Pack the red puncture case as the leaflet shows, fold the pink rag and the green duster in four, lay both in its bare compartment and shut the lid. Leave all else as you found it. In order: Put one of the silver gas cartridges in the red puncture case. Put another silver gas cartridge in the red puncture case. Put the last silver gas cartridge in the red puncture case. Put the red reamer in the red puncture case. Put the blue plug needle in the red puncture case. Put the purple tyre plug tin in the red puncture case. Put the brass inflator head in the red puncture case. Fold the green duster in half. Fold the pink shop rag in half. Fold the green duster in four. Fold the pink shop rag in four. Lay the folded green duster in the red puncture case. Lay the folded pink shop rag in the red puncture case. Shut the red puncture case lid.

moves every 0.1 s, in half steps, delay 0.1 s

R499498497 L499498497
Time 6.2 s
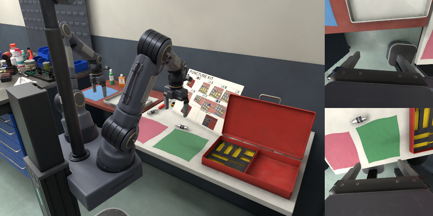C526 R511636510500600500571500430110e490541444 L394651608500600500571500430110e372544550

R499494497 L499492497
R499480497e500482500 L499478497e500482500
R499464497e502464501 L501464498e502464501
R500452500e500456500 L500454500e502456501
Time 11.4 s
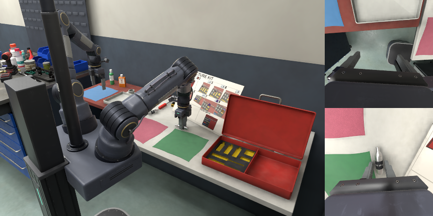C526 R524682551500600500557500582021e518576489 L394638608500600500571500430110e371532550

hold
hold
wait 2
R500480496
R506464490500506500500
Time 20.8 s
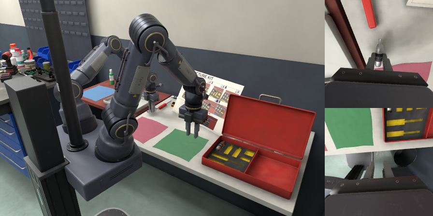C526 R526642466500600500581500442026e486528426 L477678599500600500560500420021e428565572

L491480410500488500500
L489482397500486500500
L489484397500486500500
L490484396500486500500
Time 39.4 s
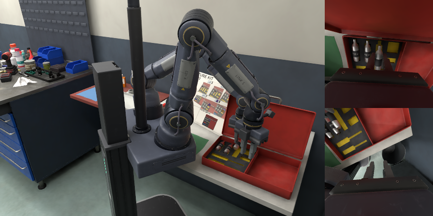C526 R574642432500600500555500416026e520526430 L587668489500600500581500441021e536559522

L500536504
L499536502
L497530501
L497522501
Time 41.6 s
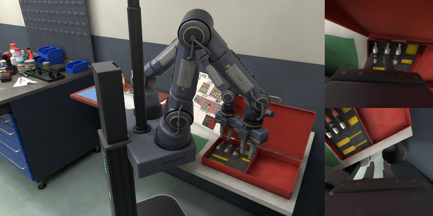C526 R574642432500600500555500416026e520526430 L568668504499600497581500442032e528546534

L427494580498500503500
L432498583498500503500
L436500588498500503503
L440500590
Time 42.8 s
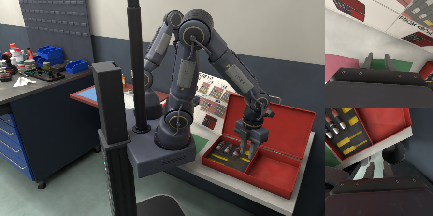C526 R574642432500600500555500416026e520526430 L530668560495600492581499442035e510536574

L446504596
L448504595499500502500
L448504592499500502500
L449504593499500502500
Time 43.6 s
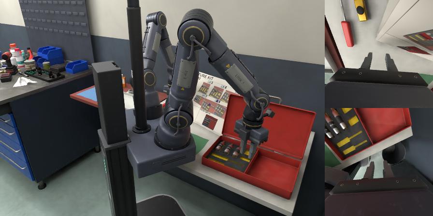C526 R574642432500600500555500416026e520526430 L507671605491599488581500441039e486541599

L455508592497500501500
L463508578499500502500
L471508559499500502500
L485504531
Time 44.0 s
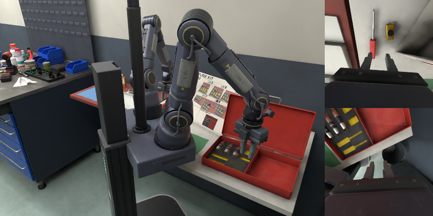C526 R574642432500600500555500416026e520526430 L499673622491599486581499441039e481544605

hold
L498498499
hold
L498502499
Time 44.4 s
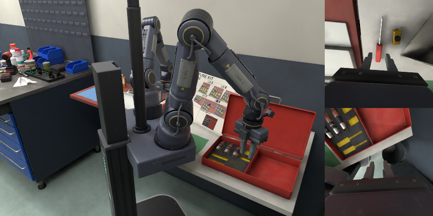C526 R574642432500600500555500416026e520526430 L497673626490598486581499441039e481546607

L496516495
L493530492
L493534492
L495532493
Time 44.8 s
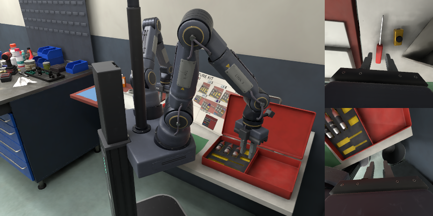C526 R574642432500600500555500416026e520526430 L496677625490599486581500441039e482548608

L498518496502500501500
L498504499
L498498499
L498498499500500500462
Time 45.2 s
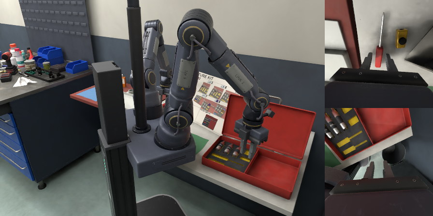C526 R574642432500600500555500416026e520526430 L496681625490599486581500441039e484551610

L498500499
hold
hold
hold
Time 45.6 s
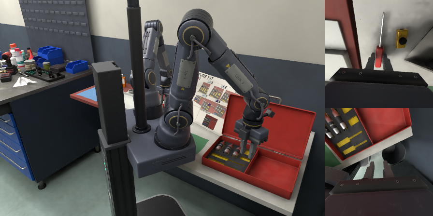C526 R574642432500600500555500416026e520526430 L496682625490599486581500441020e484551611

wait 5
L499500497
hold
hold
hold
R493496489 L500476500
R485492478 L502452497500502500500
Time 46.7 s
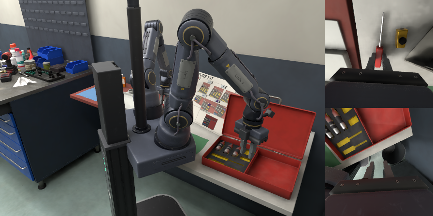C526 R573642432500600500555500416026e520526430 L496680625490598486581500441019e483550610

R475486463 L501434473502504501500
R469482453 L499428444502508501500
R468480447 L501432422503512502500
R465478443 L503440410503514502500
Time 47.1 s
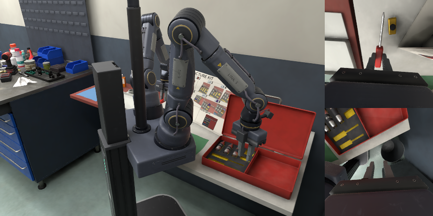C526 R568639424500600500555500416026e514525430 L496667617489599488578502438019e480541601

R465478443 L509450404502516504500
R464480445 L516458403502518504500
R466480446 L526468402503520502500
R466478446 L534474404502524501500
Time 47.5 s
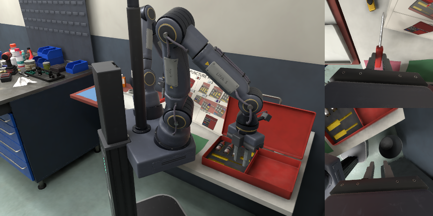C526 R560633410500600500555500416026e504525433 L500656593485599494568506427019e473530585

R467480449 L543482405502526501500e511496488
R469482453 L551490407502528501500
R477486464 L554496409502528501500
R485490473 L559498409502530501500
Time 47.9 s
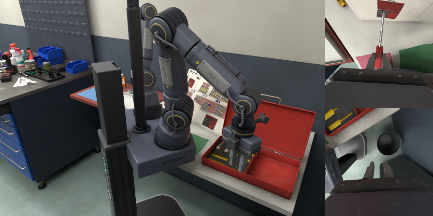C526 R554630401500600500555500416026e501525434 L509653575483599499553508416019e476529583

R491496488 L559502412501530498500
L560506410501532498500
L559508409502532501500
L558508406502532501500
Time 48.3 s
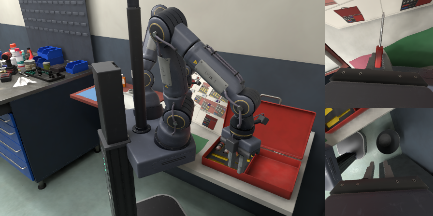C526 R553629399500600500555500416026e500525435 L524654553483598507529511405019e499532576

L555508407501532498500
L552510410501532498500
L549510406501532498500
L546510407503532499500
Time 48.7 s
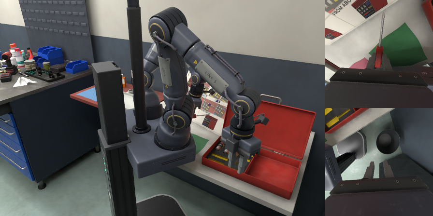C526 R553629399500600500555500416026e500525435 L534656534486598511507513401019e512535567

L546510407504532498500e559532437
L547510405502534497500
L546512404502534497500
L546512404502534497500
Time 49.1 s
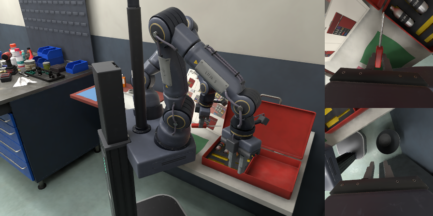C526 R553629399500600500555500416026e500525435 L545659513490598517483515403019e526542553

L547514405502534497500
L548514408502532497500
L548516408502534497500
L545518413503532495500
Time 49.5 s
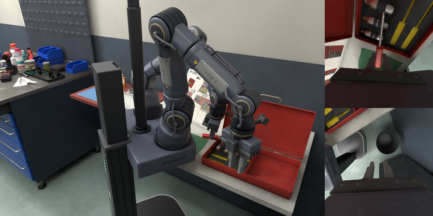C526 R553629399500600500555500416026e500525435 L556662492497598521459518411019e534552536

L536520429503526495500
L526520450502518497500
L513512473499510497500
R499498502
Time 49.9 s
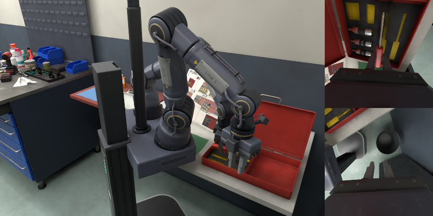C526 R553629399500600500555500416026e500525435 L563667477503597523444521420019e537562521

L499498502
hold
hold
hold
hold
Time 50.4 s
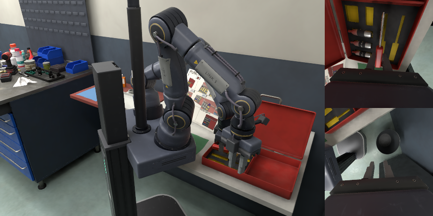C526 R553629399500600500555500416026e500525435 L563667477504597523444521420019e537562521

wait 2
L497520501e510518499
L497542501
L499546502
L500534500500500500500
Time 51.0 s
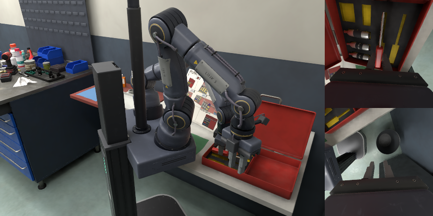C526 R553629399500600500555500416026e500525435 L564674477504597523444521420019e539566520

L493520501
L488506500499500502500
L491502500492500509500
L496504500486500520500
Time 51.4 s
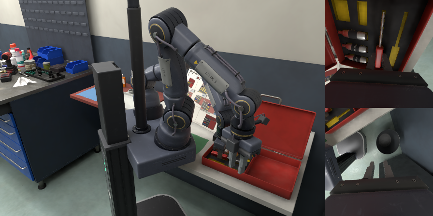C526 R553629399500600500555500416026e500525435 L563677477503597522443520420019e540568519

L497506501482500524500
L497506501483500522500
L500506500489500515500
L500504500
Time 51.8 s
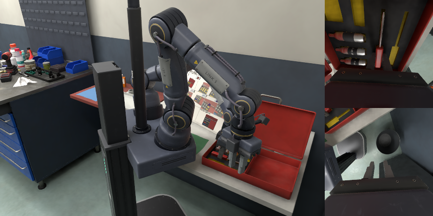C526 R553629399500600500555500416026e500525435 L563678477486598511441500419019e546574529

L500502500
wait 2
L499500502500500500510
L499500502500500500505
hold
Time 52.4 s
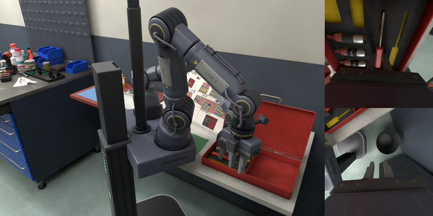C526 R553629399500600500555500416026e500525435 L563679477486598510441500419019e546574529

hold
R500496504 L497496501
R511490525500498500500 L497482501
R522484550501496498500 L497468501
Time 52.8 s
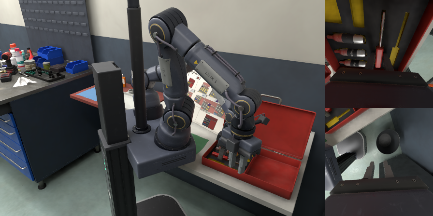C526 R553629399500600500555500416026e500525435 L564679477486598510441500419024e546574529

R536476574501494498500 L497460505
R544472588501494498500 L494462510
R546470593501494498500 L489468528498500499500
R546470593502494497503 L482472547
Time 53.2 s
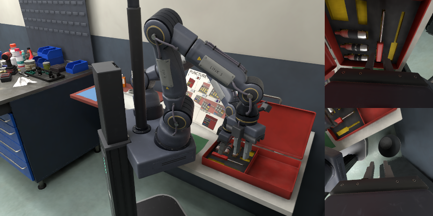C526 R563624416501600500559500419026e497526434 L563670479486598510441500419024e543567533

R549470595502494497500 L477476561498500496500
R550470598504494498500 L475478568498500496500e483460562
R548470597503494499500 L473480572498500496500e481462565
R549470595503492499500 L473482572
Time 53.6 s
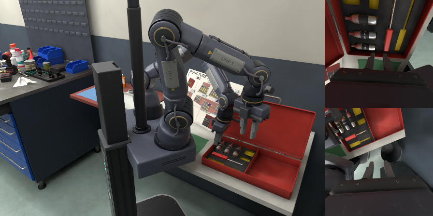C526 R572618434502600501562500421029e500526431 L559666490488599509441500419024e541560542

R549472592502492497500 L474482570499500497500
R548472594502494497500 L473482572499500497500
R545472595504494498503 L471482571499500497500
R548474594504494498500 L474484570498500499500
